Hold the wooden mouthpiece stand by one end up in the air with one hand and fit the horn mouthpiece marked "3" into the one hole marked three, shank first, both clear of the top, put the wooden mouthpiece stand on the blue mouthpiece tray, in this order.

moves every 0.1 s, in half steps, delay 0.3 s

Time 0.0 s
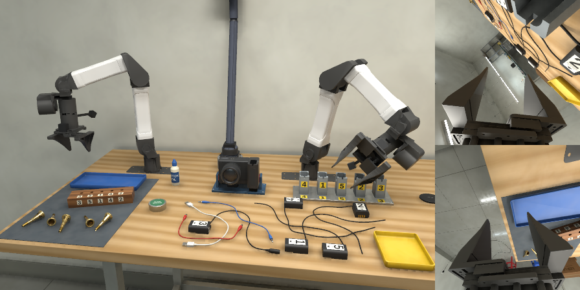C518 R368606573502600499599498484075 L588603499422526442558564450075

hold
R498500492499500502500
R497500477498500503460
R499498455497500505460
R504498435499498506473
R507500411498498508500
R510500391497498510500
R514500380494500510500
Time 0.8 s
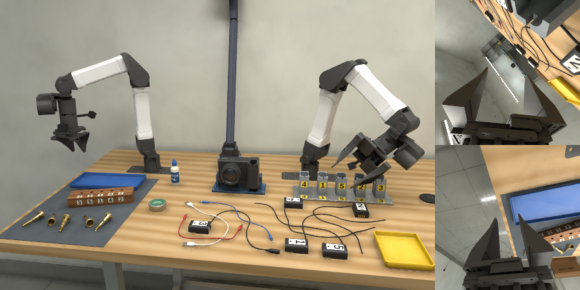C518 R368606570501600498599499484035 L588603499422526442558564450075

R520500379492500509500
R522500378492498509500
R521498377492498509500
R519498376491498506500
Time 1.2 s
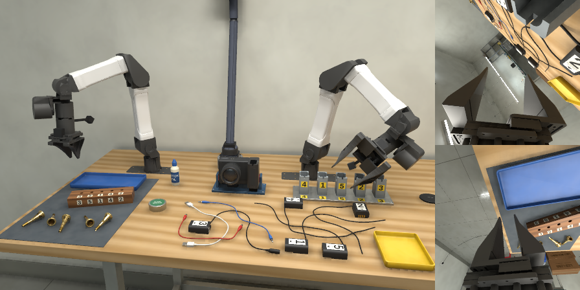C518 R371607552496600496599503485026 L588603499422526442558564450075

R517498375491500506500
R517498375490498505500
R519500376490498505500
R522506375488498504500
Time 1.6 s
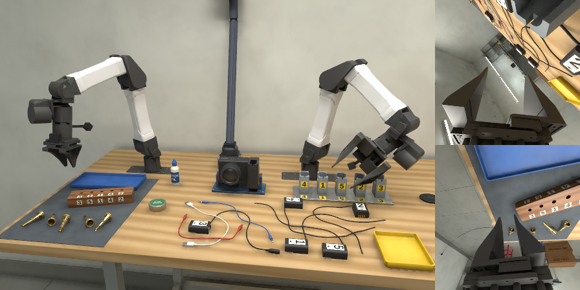C518 R375606530492599491599506487026 L588603499422526442558564450075

R526516376487498502500
R527524386488498500500
R524528395490498501500
R518526415493500500500
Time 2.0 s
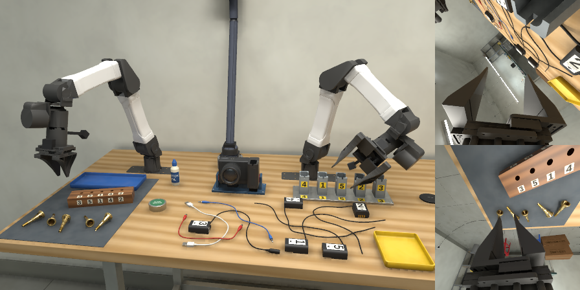C518 R379606508490598484599508488026 L588603499423526442558564450075

R512520437493500500500
R505512461
R500508477
hold
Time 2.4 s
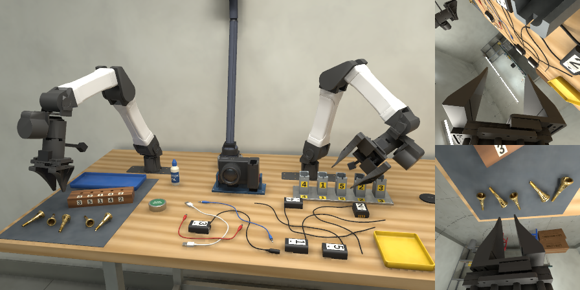C518 R383610490490597479599507489026 L588603499422526442558564450075

hold
hold
hold
hold
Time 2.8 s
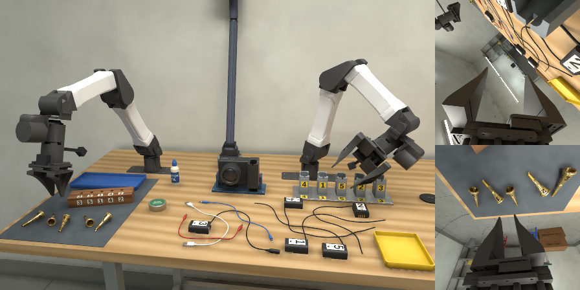C518 R384611486490597477599507489026 L588603499422526442558564450075

R511502493497502501500
R525502494496504500500
R546508493494508499500
R565510493492512498500
R587508487489516498500
R597510482487518499500
R596516484485520498500
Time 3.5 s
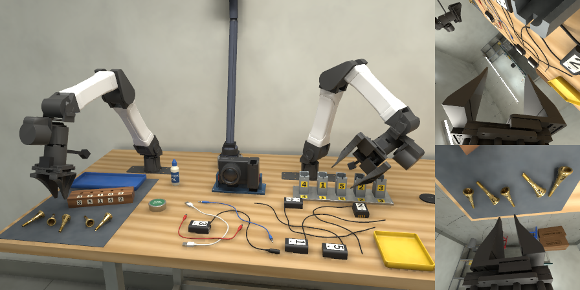C518 R387613485491597477599506486026 L588603499422526442558564450075

R584524488488518497500
R565526493492514498500
R548526494494510499500
R530526497497506501500
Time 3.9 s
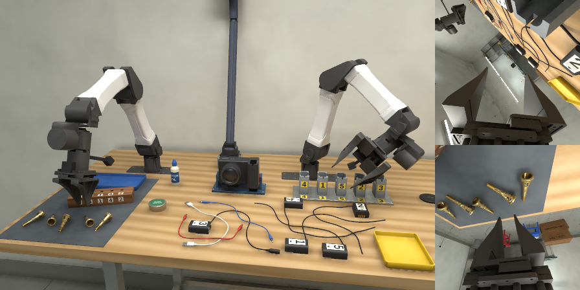C518 R405617482490595471597503476026 L588603499422526442558564450075

R516524500500502500500
R504514500
R502510501
hold
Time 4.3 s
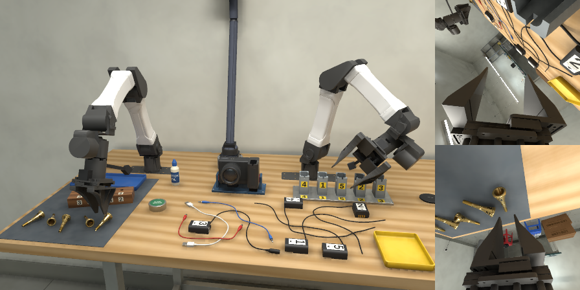C518 R414623481490595470595500469026 L588603499423526442558564450075

hold
R501508503502502501500
hold
hold
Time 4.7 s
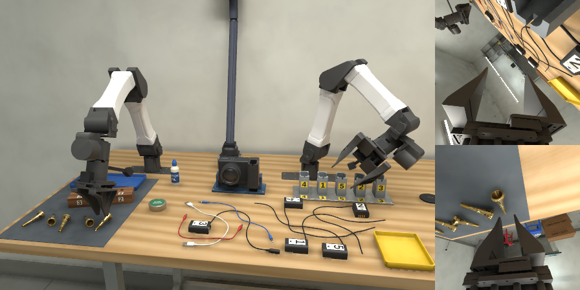C518 R415624481490595469595500469026 L588603499422526442558564450075

R498516503503500499500
R493524503
R492534502503498499500
R487542502
R488548504
R490546505
R497538505
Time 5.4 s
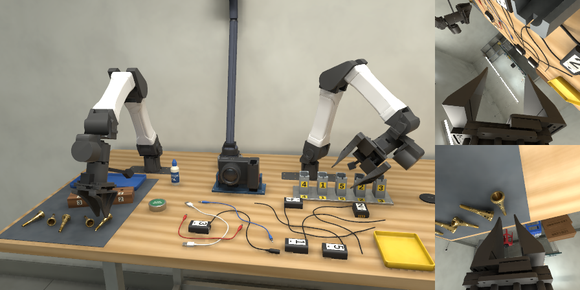C518 R414626481490595469595500469026 L588603499423526442558564450075

R500528504
hold
hold
R500516504504498498474
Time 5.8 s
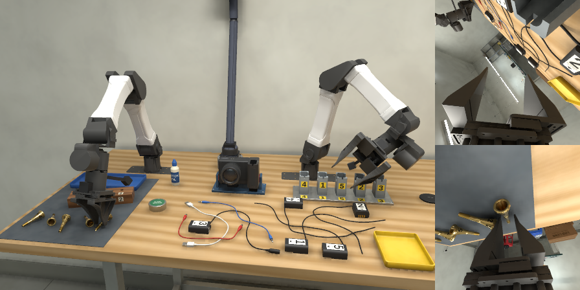C518 R412632481490595469595500469026 L588603499422526442558564450075

hold
hold
hold
hold
R501516505504500498500
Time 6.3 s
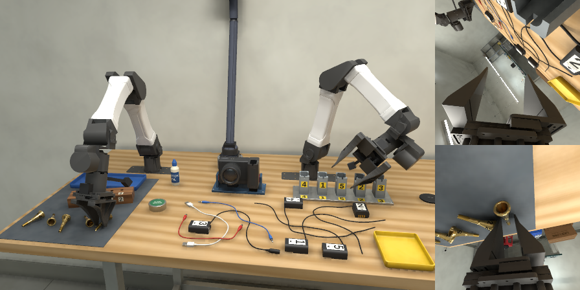C518 R412633481490595469595500469025 L588603499422526442558564450075

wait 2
R500492500499500497500 L497488501499502497500
R499470495497500498500 L494474499499506495481
R500450496 L483458497498512487500
R504432493495502497500 L471448494498522480500
R519418493495506490500 L451440496500532472500
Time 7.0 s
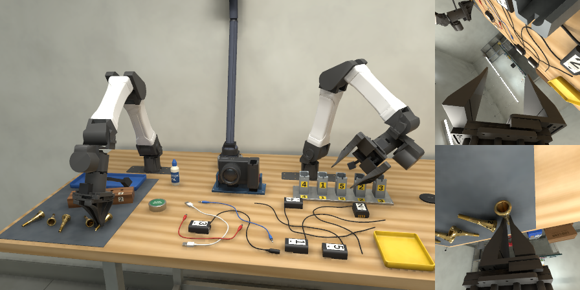C518 R412632481490595469595500469008 L587603499422526443558564450075

R533412496494512482500 L436438498500540465500
R551414505497518470500 L420446501496542460500
R568420515503522460500 L411456504493542458500
R582426519507526453500 L405476515492540460500
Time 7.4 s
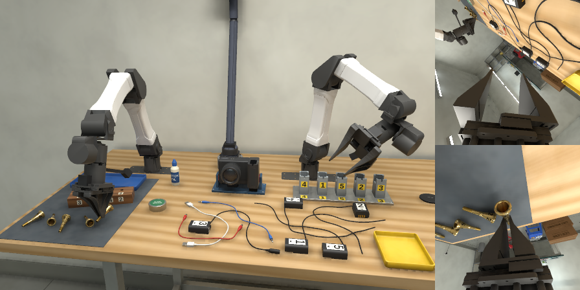C518 R415624482493596471594497467008 L581594498418535454558557441056

R590428522509530450500 L397490524491536462500
R594428522512532449500 L393496526485532463500
R596426523517532449500 L387500528481528465500
R596428523521532450500 L384500526476526467500
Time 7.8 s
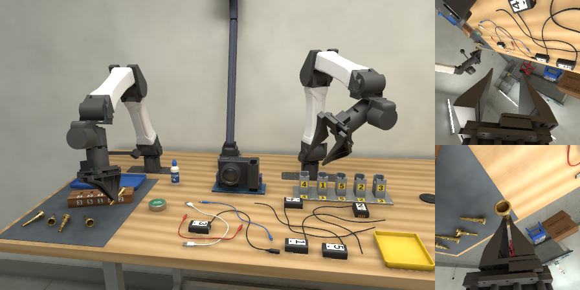C518 R427613485513596476585476453008 L564588499420554475551541424056

R596430523526532450500 L384500521471524471500
R593434528530532450500 L383494516465522477500
R591436532533530452500 L383490511462518482500
R583440529530528458500 L379490511461516488500
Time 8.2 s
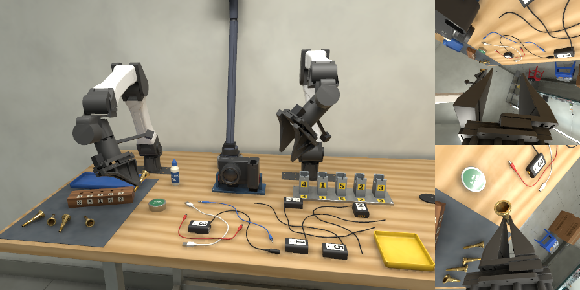C518 R443604490539591484562461432008 L542587503429568481542519411056

R571448526528522465500 L379492511463514496500
R551460519521516473500 L379488511464512506500
R537470513514512481500 L378482508465512516500
R522480511 L376480507468512523500
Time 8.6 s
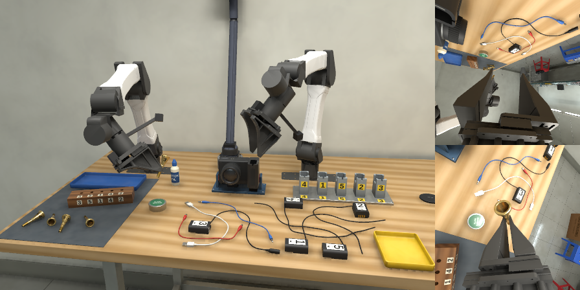C518 R458595494560579492537463415008 L520585505433569473532493405056

L379482506472510527500
L384488502478508529500
L393492499482508526500
L411494493488506521500
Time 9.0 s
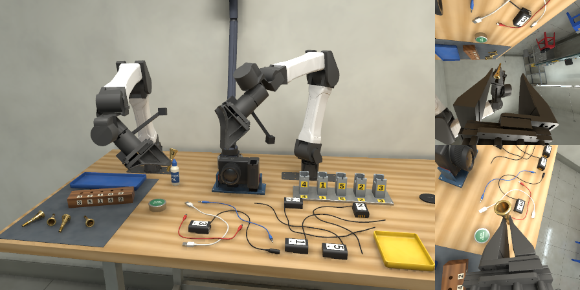C518 R463592496567574495528469409008 L497580506424553463527474407056

L425494489491504515500
L448498490
L463498492
L477494495
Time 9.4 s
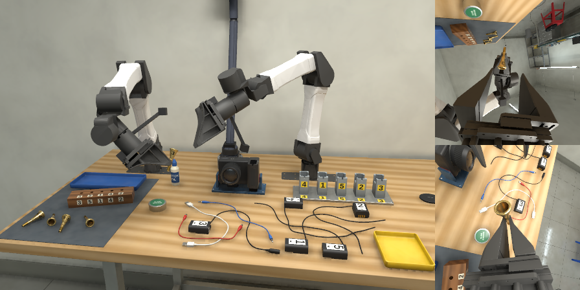C518 R463592496567574495528469409008 L479578505415536462527468409056

hold
hold
hold
L483490497499502506500
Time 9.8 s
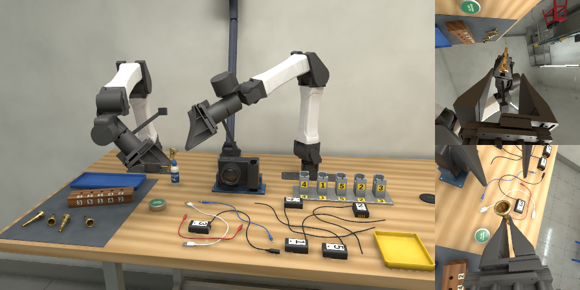C518 R463592496567574495528469409008 L474579504414535462527467409056

L476490497500504507500
L464488497501508510500
L455486496500510512500
L451490496500510512500
L454498495499508509500
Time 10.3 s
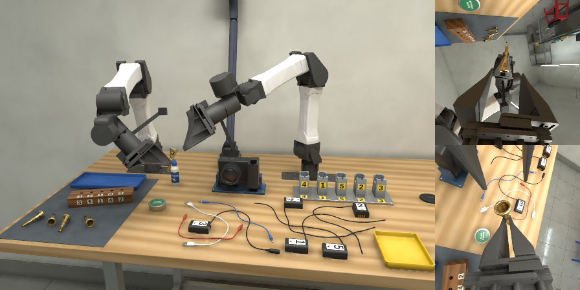C518 R463592496567574495528469409008 L473579503413533463526468409056

L459502491
L464502490500500504500
L470500491
L475498494
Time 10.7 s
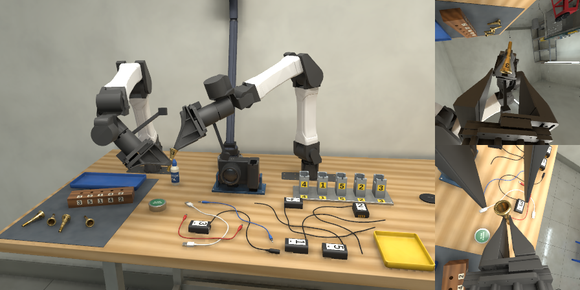C518 R463592496567574495528469409008 L466579502410529468523469408056

hold
hold
L490496501501500503460
L490496501501500503460
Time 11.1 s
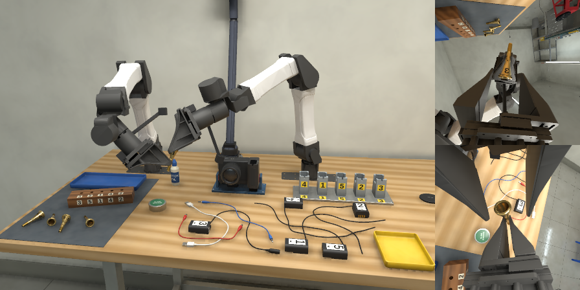C518 R463592496567574495528469409008 L462580500410529467524469408056

L490494501499500502460
L491492499499500502472
hold
hold
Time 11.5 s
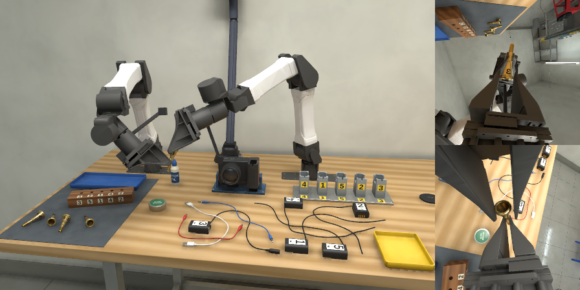C518 R464592496567574494527468409008 L462580501410529468523470408024

L490492497
hold
hold
R506488506498500496522
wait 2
R507488504
R501488503
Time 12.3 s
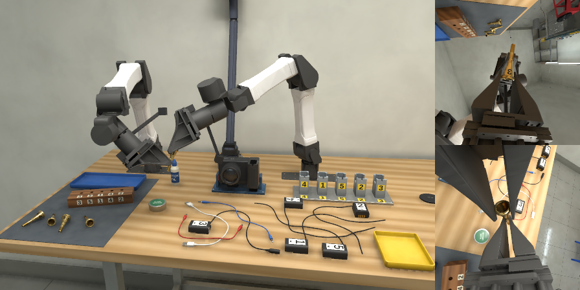C518 R464592496567574494527468409019 L462580501410529468523470408023

R489490498499500497500
R476488497502500501500
R460484497501500505500
R444492508503502518540
R435506526507504530540
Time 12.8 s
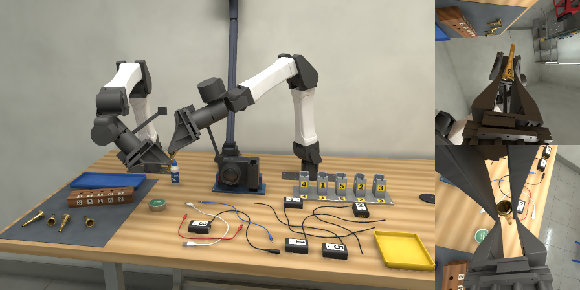C518 R463591496567574495527469409030 L462580501410529468523470408023

R430522542508508545530
R432530550505510557500
R433538557504514563500
R429546560504518568500
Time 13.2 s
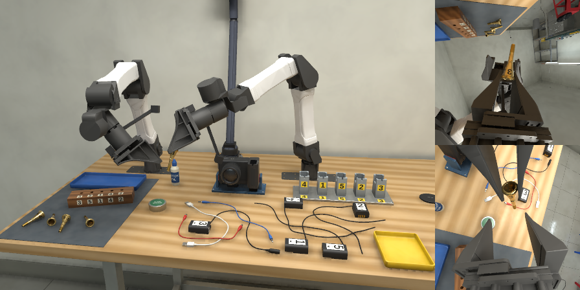C518 R453591499557582497529476407075 L462580501410529468523470408023

R430554561502518569500
R434556563501518568500
R438556560496518565500
R439554559493518561500
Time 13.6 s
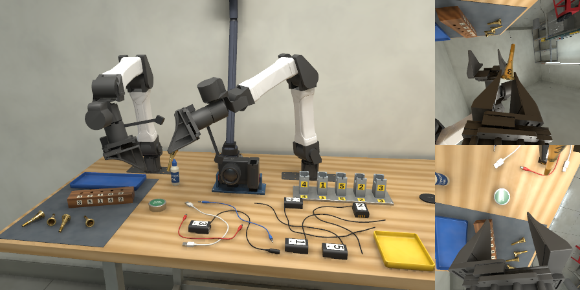C518 R440600509519598496527491404075 L462580501410529468523470408023

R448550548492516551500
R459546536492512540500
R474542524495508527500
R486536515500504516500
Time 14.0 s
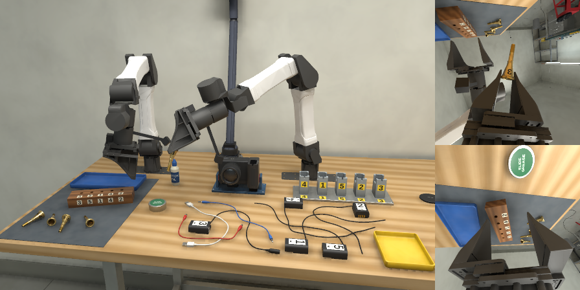C518 R428610519478597495518499402075 L462580501410529468523470408023

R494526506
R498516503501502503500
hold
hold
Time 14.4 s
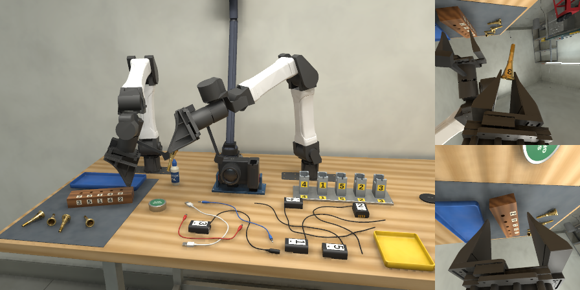C518 R424618523463593494514500401075 L462580501410529468523470408023

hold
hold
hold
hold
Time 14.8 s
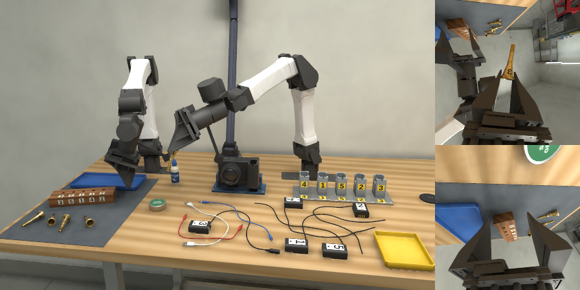C518 R424618523463593494514500401075 L462580501410529468523470408023

R490502501500500500500
R480498502498500499500
R461496502
R444498504
R431502505499500497500
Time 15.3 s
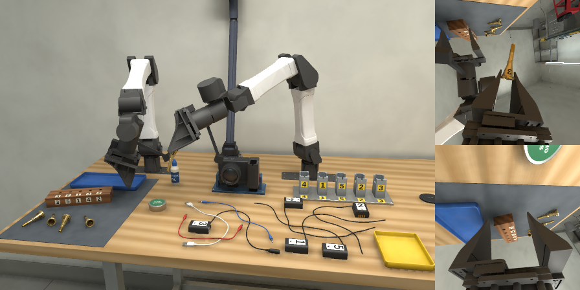C518 R423618523463593494513500401075 L462580501410529468523470408023

R432506508
R443506505
R460504501
R478504501
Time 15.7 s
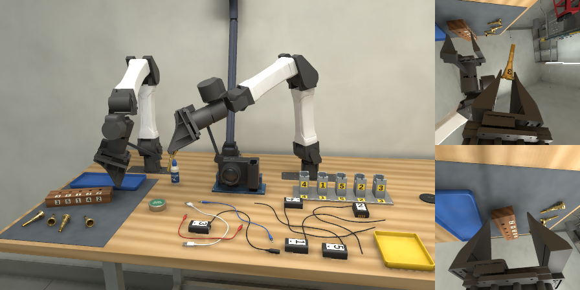C518 R414618524463593495513500401075 L462580501410529468523470408023

R490504501
hold
hold
hold
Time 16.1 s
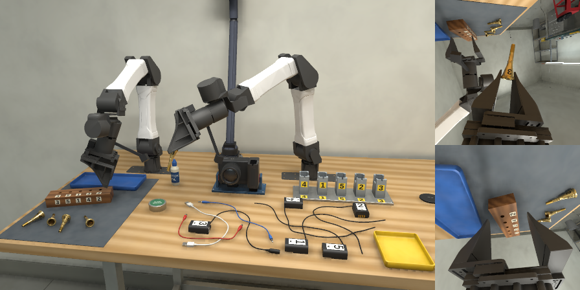C518 R406618524463593494513499401075 L462580501410529468523470408023

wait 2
R498512503504500498500
R494520506507500497500
R489530510508500498500
R486538512511500497500
R487544511511500497500
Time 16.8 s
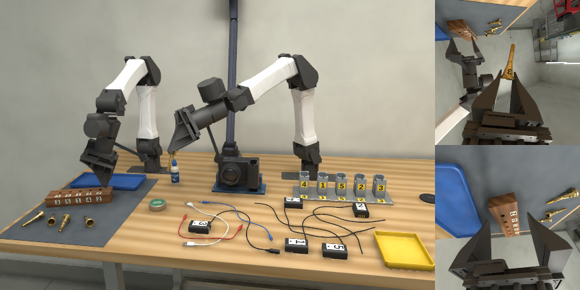C518 R405619524463593495513500401075 L462580501410529468523470408023

R490548508
R494548506
R499546506
R500536504
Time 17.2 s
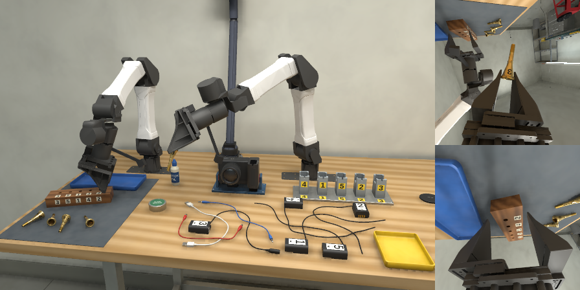C518 R403624526464593500513505401075 L462580501410529468523470408023

R500526504
hold
hold
hold
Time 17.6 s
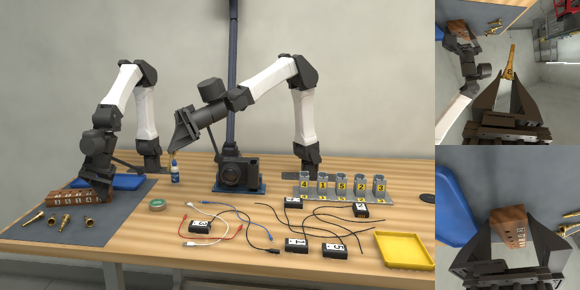C518 R402631526465593500513505401075 L462580501410529468523470408023

R500508504503500499460
R500508504503500499460
R500508504503500499460
R500508507504500500490
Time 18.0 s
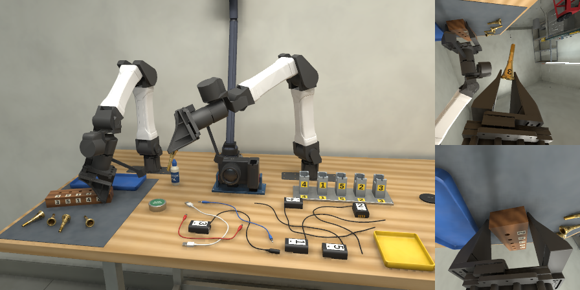C518 R402632526464593500513505401075 L462580501410529468523470408023

R500508507504500500490
R500508507504500500490
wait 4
R495488497499500502500 L494498499502498501500
R492470486493500503500 L495502501504498498500
R493452484491500504500 L494500506508498495500
R493436481490498505500 L492496509510496495500
R494422480489496507500 L490490513512496496500
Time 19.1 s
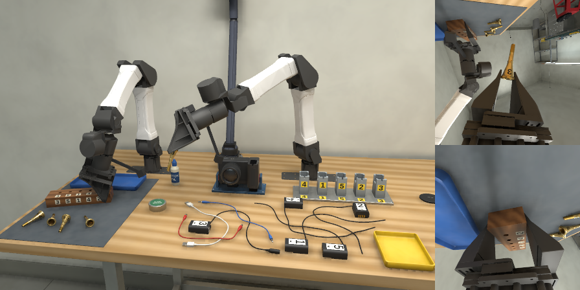C518 R402632526465594500513505401060 L462580501410530468523470407023

R495416481489490507500 L488488512513494494500
R506420487490480505500 L488488512514494492500
R515428495490470505500 L490488513514494492500
R526442504492458505500 L490490513514494492500
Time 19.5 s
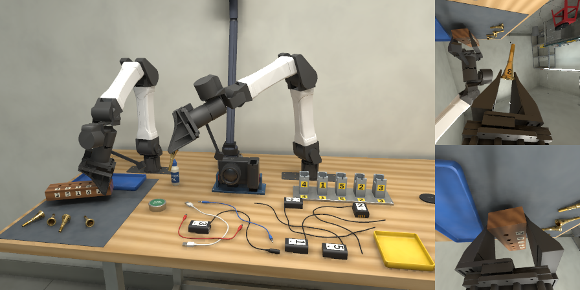C518 R403624526465594500514505401060 L461580503412536468524475406023

R533454511492450505500 L492490514513494494500
R537464508491444506500 L489490514513492494500
R540474508489444507500 L491490515514492492500
R543484510490442505500 L489490514512492491500
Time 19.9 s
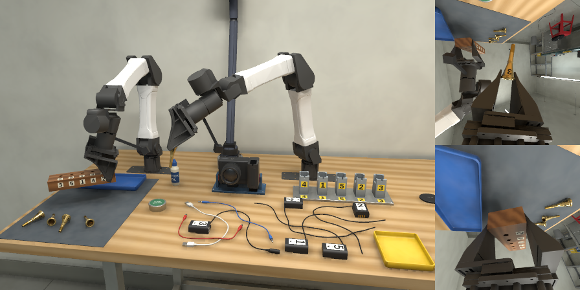C518 R408615528467594492534504406060 L461579505416544469526483405023

R543490510490444505500 L490490513512494491500
R541490509488444504500 L490490513511492493500
R543490507488444504500 L491490515511492493500
R545488504487442502500 L491490515511492493500
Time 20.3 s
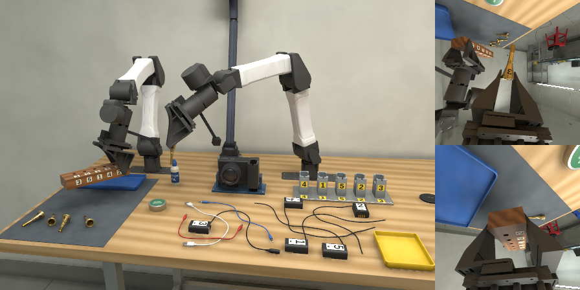C518 R416612531472593478566502425060 L460578508420551469530489405023

R545490504487442502500 L491490515512492491500
R544490508488442500500 L489490514512492491500
R545488511490444501500 L491492515511492490500
R548486510490444501500 L491492515510492492500
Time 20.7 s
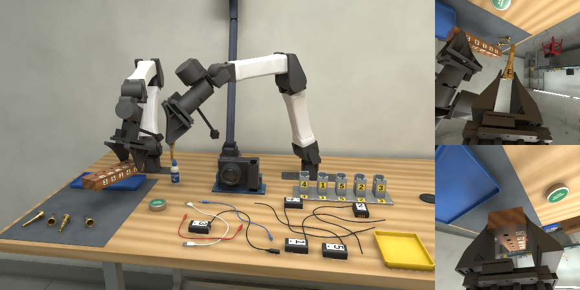C518 R425612536482593469589501454060 L459577510424557470533495406023

R549486508490442501500 L492494514510492492500
R546486509489442498500 L491496511510492492500
R546486509489444498500 L489502510507492492500
R543486507489450498500 L487508506
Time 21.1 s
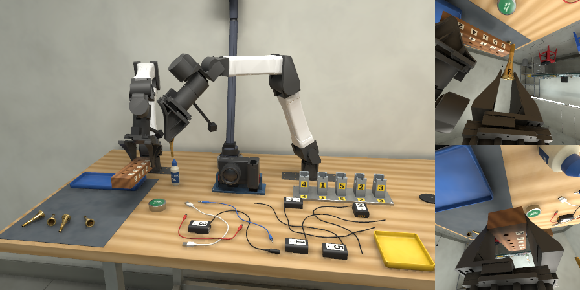C518 R434611541497593464600501493060 L458575513429565471538500408023

R540486503490456497500 L486514503502496497500
R532486498490468497500 L485522498
R523488493490478497500 L481530496501498498500
R516488489 L481528496
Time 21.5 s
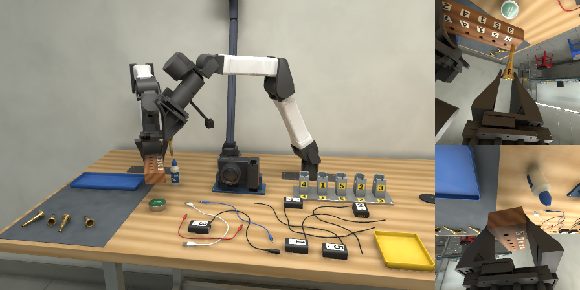C518 R441611545509593464597500523060 L457576514433568471541501409023

R511488486490494497500 L485524498
L489522498
L489520498
L491518499
